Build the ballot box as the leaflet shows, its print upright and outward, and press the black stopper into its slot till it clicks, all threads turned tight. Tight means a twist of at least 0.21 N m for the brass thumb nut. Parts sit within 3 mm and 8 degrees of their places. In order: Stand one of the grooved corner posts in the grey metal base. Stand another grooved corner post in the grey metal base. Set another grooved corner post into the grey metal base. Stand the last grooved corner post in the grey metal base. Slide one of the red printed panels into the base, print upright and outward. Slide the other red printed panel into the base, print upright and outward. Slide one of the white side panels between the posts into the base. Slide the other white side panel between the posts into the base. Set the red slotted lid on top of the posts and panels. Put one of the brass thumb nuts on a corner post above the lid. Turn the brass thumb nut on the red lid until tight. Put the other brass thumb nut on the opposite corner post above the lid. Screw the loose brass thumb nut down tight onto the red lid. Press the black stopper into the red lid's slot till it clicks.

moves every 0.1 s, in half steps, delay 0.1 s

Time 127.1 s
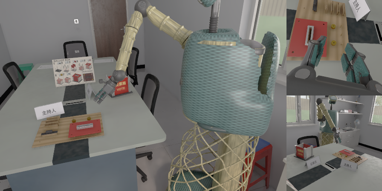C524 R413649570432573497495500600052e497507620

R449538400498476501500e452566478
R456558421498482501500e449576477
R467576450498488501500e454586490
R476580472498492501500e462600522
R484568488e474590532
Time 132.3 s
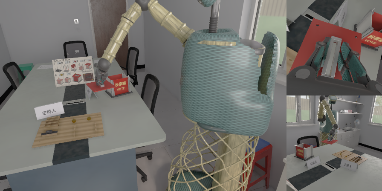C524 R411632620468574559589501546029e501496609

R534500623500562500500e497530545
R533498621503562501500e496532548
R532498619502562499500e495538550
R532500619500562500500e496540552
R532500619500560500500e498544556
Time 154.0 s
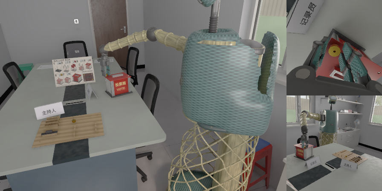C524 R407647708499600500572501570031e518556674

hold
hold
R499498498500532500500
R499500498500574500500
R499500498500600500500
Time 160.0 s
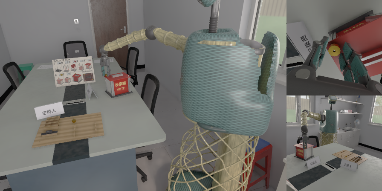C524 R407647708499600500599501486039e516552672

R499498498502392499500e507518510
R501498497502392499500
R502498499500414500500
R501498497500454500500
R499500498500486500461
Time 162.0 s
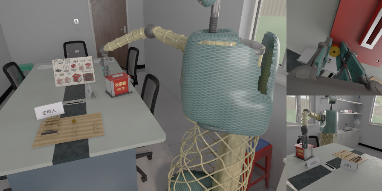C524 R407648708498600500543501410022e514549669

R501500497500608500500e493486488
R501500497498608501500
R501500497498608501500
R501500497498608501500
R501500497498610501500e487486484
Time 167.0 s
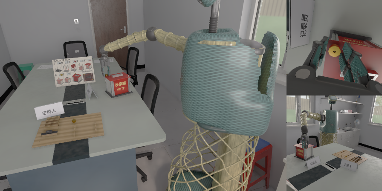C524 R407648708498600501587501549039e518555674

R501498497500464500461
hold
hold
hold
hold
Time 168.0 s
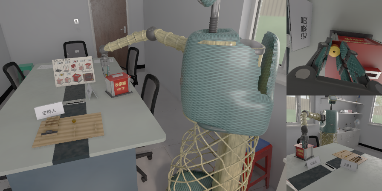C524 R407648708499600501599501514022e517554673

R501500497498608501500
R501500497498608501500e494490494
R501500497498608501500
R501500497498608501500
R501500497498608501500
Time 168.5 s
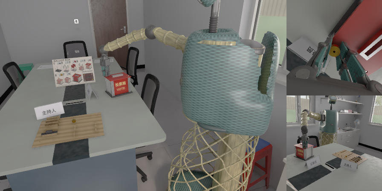C524 R407648708499600501565502424022e515550670

R501500497498608501500e493488490
R501500497498608501500
R501500497498608501500
R501500497498608501500e489486488
R501502497498606501500
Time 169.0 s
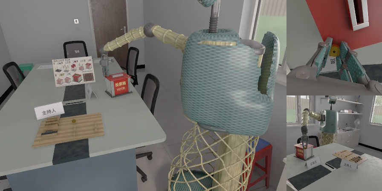C524 R407648708498600501480501402022e512547667

R503502496498608501500
R503502496498610501500
R501502497497612499500e489492483
R501502497496612500500
R503502496496612502500
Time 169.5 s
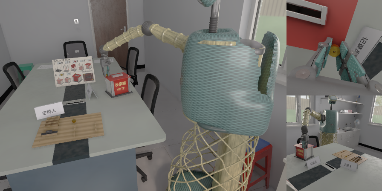C524 R407648708499600501403499475022e508543662

R503502496498614501500
R503502496498614501500
R503502496498612501500e485490481
R503502496498612501500
R503502496498612501500
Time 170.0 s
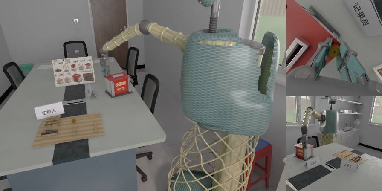C524 R407648708498600501430498571022e503539655

R503502496498612501500
R503502496499580498500e486498482
R503502496499534498500
hold
hold
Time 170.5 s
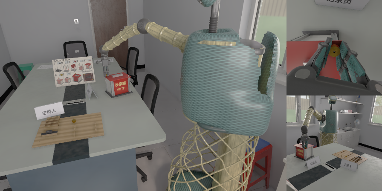C524 R407648708498600501480499598022e501538651

R503502496500500500517
hold
hold
hold
R499500498500486500500
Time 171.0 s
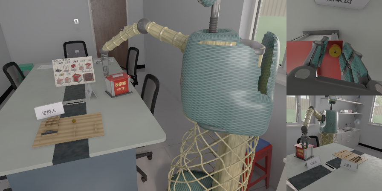C524 R407648708498600501480499598040e501537651

R499500498500444500500
R500500500500406500500
R501500502500390500500
R501498502502386499500e522512529
R500498500503386501500
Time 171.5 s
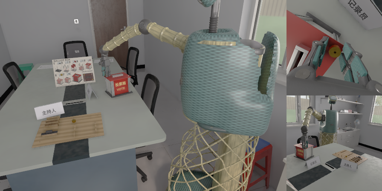C524 R407648708499600500422499563039e503539655

R499498498500388500500
R501498497500388500500
R499500498502388499500e520516525
R500500500503388501500
R502500499500388500500
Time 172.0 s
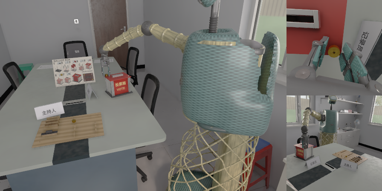C524 R407648708498600501411499454040e509543663

R501498497500388500500
R499498498502392499500
R499498498502392499500e514518518
R502498499500392500500
R502500499500394500500
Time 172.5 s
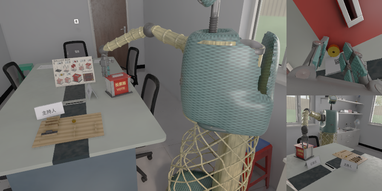C524 R407648708499600500492500400040e513548668

R499498498501394502500
R498498496503392501500
R501498497502392499500e512518514
R501500497502392499500
R501500502500394500500
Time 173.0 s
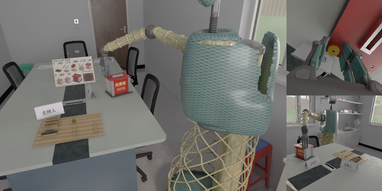C524 R407648708499600501579502439040e516551671

R500498500500392500500
R499498498502392499500e509516509
R501498497503392501500
R502498499500394500500
R500498500500394500500
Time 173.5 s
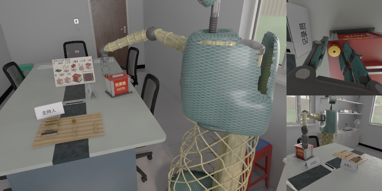C524 R407648708498600501597501525039e517554673

R499500498502410499500e506514506
R499500498503450501500
R501498497500484500461
hold
hold
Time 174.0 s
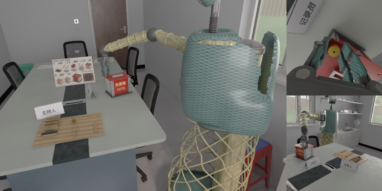C524 R407648708499600500572501570024e518557674

hold
R501500497500518500500
R501500497500558500500
R501500497500592500500
R501500497498606501500e497490495
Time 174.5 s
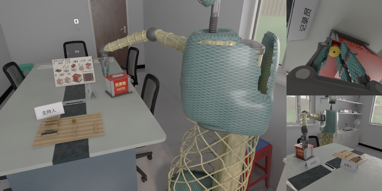C524 R407648708499600501588501547023e518556674

R501500497498608501500
R502500499498608501500
R501500497498610501500e494486492
R501500497498610501500
R501500497498608501500
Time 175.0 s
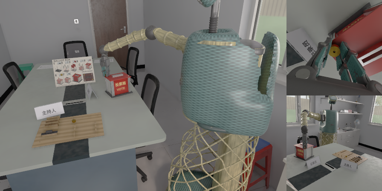C524 R407648708499600501587501451023e516552672

R501500497498608501500e494488492
R501500497498608501500
R501500497498608501500
R501500497498608501500e491484487
R501502497498608501500
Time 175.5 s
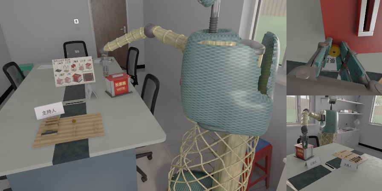C524 R407648708498600501505501400023e513548668

R501502497497608499500
R501502497497608499500e487490484
R501502497498608501500
R501502497498610501500
R501502497498612501500e489488483
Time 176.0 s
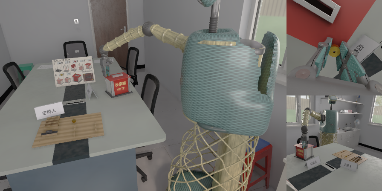C524 R407648708499600501413499451023e509543663

R501502497498612501500
R503502496498612501500
R501502497498608501500
R501502497498600501500e491490482
R501502497498592501500
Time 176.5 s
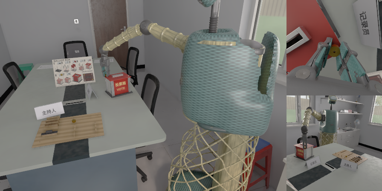C524 R407648708499600501411498546023e505540657

R503502496498584501500
R503502496498576501500
R501502497500570500500
R503502496500566500500
R503502496500564500500e492496489
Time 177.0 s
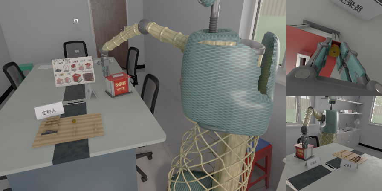C524 R407648708499600501453499588024e502539654

R503502496498550501500
R503502496498528501500
hold
hold
R503502496500506500519
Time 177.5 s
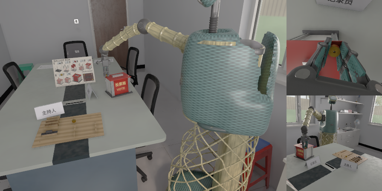C524 R407648708498600501477499597025e501538652

hold
hold
hold
hold
hold
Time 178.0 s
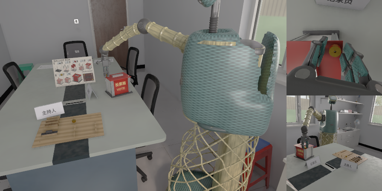C524 R407648708498600501479499598044e501538652

R500480500
R499460494500498500500
R491454471500486500500
R485466442500472500500
R474492412500456500500
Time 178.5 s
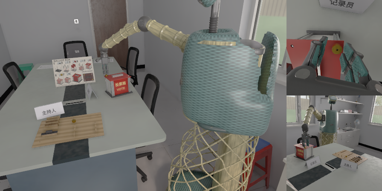C524 R406641704498600500472499596044e502533651

R469514394500446500503
R468524384499440498500e482492471
R468524384499440498500e481498474
R469526383500440500500e478502471
R467526382500440500500e475504466
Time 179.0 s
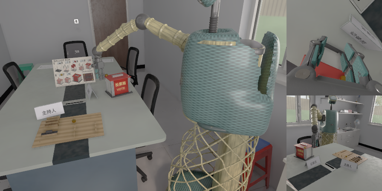C524 R398646676499600500429499570047e498529643

R467524382500440500500e475508466
R467524382498440501500
R468526384497440499500
R468524384499440498503
R468526384500440500500e470522461
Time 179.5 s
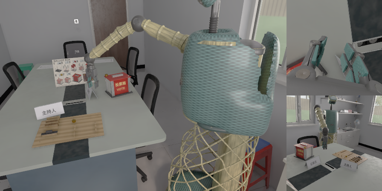C524 R388653644500600499402500521047e490531633

R468524384498440501500e471526463
R468526385498440501500e469530458
R466526385500440500500e468534453
R467526382500440500500
R469524383500440500500
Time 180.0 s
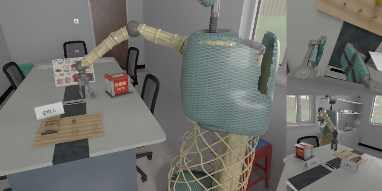C524 R379660613501600500406501465050e482539621

R468524384498442501500
R468526384498442501503
R469528387500442500503e472552443
R469528390500444500500
R473534408499452503500
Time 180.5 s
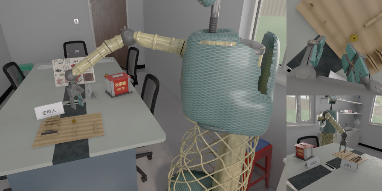C524 R369667582501600500439501421053e473550605

R479540427499462503500
R488542456498476501500
R494538476500488500500
R499522494
R501508497
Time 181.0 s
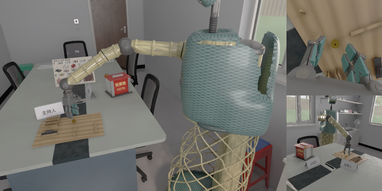C524 R365677568501600501461501408053e468564593

hold
hold
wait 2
R501498502
hold
hold
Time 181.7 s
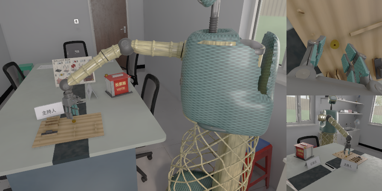C524 R365677568501600501461501408053e468564593

R500500500
hold
hold
R500514500
R501530497
R501540497
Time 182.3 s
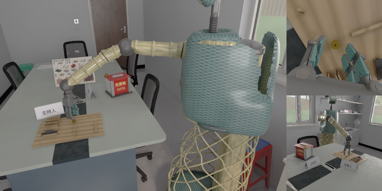C524 R365679569501600501461501408053e468565593

R499538498
R502532499e498530501
R500524500
R501514502
hold
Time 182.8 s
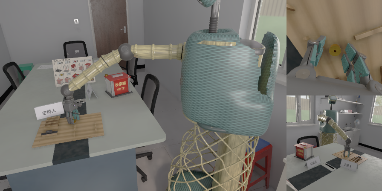C524 R365688568501600501461501408053e468573592

hold
R500498500500500500460
R500500500500500500460
R500500500500500500460
R502498499500500500463
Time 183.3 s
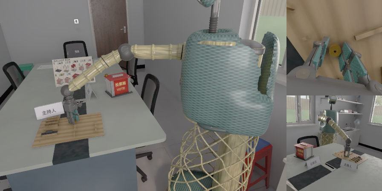C524 R365688568501600501461501408025e468573592

hold
R500500500
hold
hold
hold
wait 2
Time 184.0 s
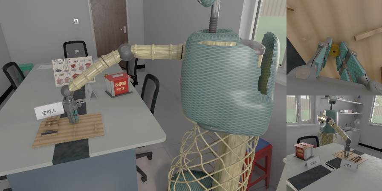C524 R365688568501600501461501408023e468573592

R500478500
R500454500
R500426500
R502410499
R504396503500496500500
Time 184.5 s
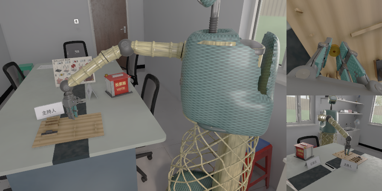C524 R365677568500600501461501408023e468566593

R507390510500494500500e518420529
R516388521500488500500
R525392534499480498500
R535404549499468498500
R545418564499458498500
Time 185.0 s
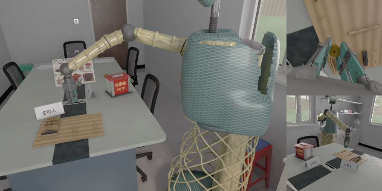C524 R369648574500600501472500404023e474543601

R554440580499448498500e549442592
R562460591499442498500e553458603
R568480598499438498500e556470606
R570492601501436497500e559480602
R569498599501436497500e561490601
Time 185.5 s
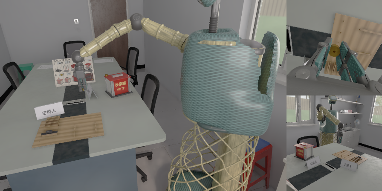C524 R387636599500600501529501404023e491527630

R569500599500434500500
R570500601500434500500
R570500601499436498500e572504593
R569500599501436497500e573512590
R568500598502436499500e575512585
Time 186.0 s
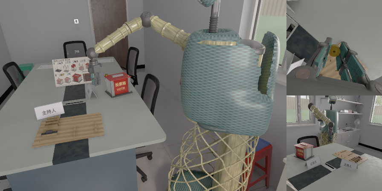C524 R405636623499600500574501433023e506526651

R568500598502436499500e579512580
R570500598500436500500e582516577
R569500599500436500500e584518573
R569498599502436499500e584522569
R568498598502436499500e586524563
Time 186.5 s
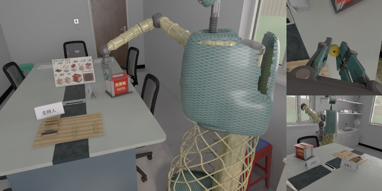C524 R423637649498600500599502487023e528530673

R570500597502436499500e587526558
R570500597499436498500e587528553
R568498598499436498500e587530549
R568498598502436499500e587532544
R567500596503436501500e586530538
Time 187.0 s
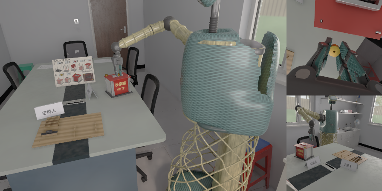C524 R444637678498600500587501550023e557539691

R568498593500438500500e583530533
R563500589502440499500e576532528
R552508572502450499500e559532521
R536516551502464499500
R519522526502482499500
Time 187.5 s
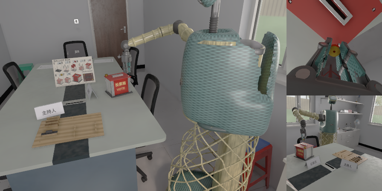C524 R460639699498600500553501585023e575547697

R504524507500494500500
R499516498
hold
hold
hold
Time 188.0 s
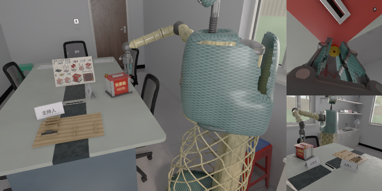C524 R460643701498600499551501586023e575548698

hold
hold
R500496496
R499496494
hold
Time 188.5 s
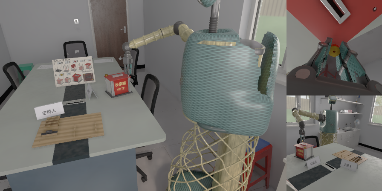C524 R460643700498600499551501586023e575548698

hold
hold
R500506500502500499500
R500512500504500498500
R499514498
R499510498
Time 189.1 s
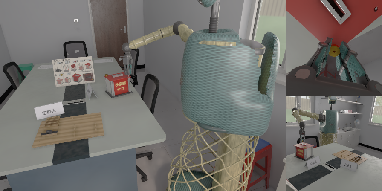C524 R460644700499600500551500586023e574548697

R501508497
R501508497
R499508498
R499508498
hold
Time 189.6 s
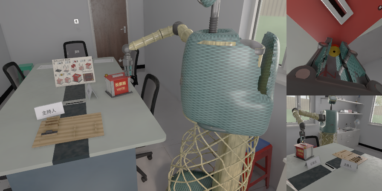C524 R460648700499600501551500586023e573549697

hold
R499502498500542500500e500500500
R501502497498584501500
R501502497498602501500e499492498
R501502497498604501500
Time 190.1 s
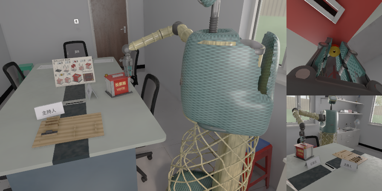C524 R460648700499600501580500560023e572547697

R501502497499604503500e496492497
R499502498499604503500
R499502498499604503500e496492497
R499502498499604503500
R500502496499604503500e480456484
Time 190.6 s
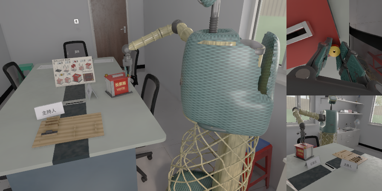C524 R460648700499600501598501479023e571545696

R500504496499606503500e455412463
R501502497500608500500e453414459
R501502497500608500500
R501502497500608500500
R501502497500610500500e472466477
